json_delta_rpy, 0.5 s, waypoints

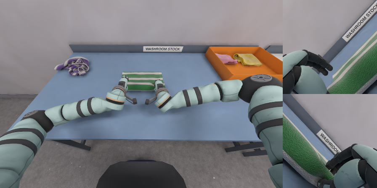R 587 -95 826, 53 -1 -85, 85 -2 53, 13, tips 13 27 104, 18 52 106, 4 53 105. L 575 89 856, 53 -2 -85, -85 2 -53, 57, tips 13 -5 105, 17 -74 105, 3 -74 105. Base. Head 0 40. Camera 190 0 1278, 60 0 -80, 0 -100 0

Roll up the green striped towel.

{"right": {"position": {"x": 0.0, "y": -0.5, "z": -1.3}, "rotation": {"roll": 0.0, "pitch": 0.1, "yaw": 0.0}, "grip": 0.14, "thumb": {"thumb_x": -0.7, "thumb_y": 0.5, "thumb_z": -0.1}, "index": {"index_x": 0.0, "index_y": -1.0, "index_z": -0.2}, "middle": {"middle_x": 0.0, "middle_y": -1.5, "middle_z": -0.5}}, "left": {"position": {"x": 4.6, "y": -0.9, "z": -17.8}, "thumb": {"thumb_x": 0.2, "thumb_y": 0.5, "thumb_z": -0.2}, "index": {"index_x": 0.0, "index_y": 0.6, "index_z": 0.2}, "middle": {"middle_x": 0.0, "middle_y": -0.2, "middle_z": 0.0}}, "base": {"forward": 0.0, "left": -0.1, "turn_left": 0.0}}
